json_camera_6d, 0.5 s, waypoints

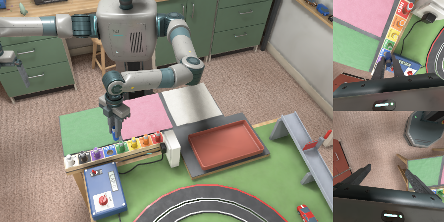R -687 -119 1296, -1 66 75, 100 -2 4, 128. L -215 89 1222, -10 73 67, 77 48 -41, 24. Camera 1130, 1 -66 -75
{"right": {"position": [-0.687, -0.119, 1.296], "rotation": [-0.039, -0.748, 0.663, 0.999, -0.020, 0.036], "gripper": 0.128}, "left": {"position": [-0.215, 0.089, 1.222], "rotation": [0.624, -0.481, 0.616, 0.775, 0.484, -0.407], "gripper": 0.024}}

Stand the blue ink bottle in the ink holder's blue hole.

{"right": {"position": [-0.687, -0.119, 1.296], "rotation": [-0.039, -0.748, 0.663, 0.999, -0.020, 0.036], "gripper": 0.128}, "left": {"position": [-0.251, 0.126, 1.241], "rotation": [0.631, -0.472, 0.616, 0.769, 0.486, -0.415], "gripper": 0.021}}
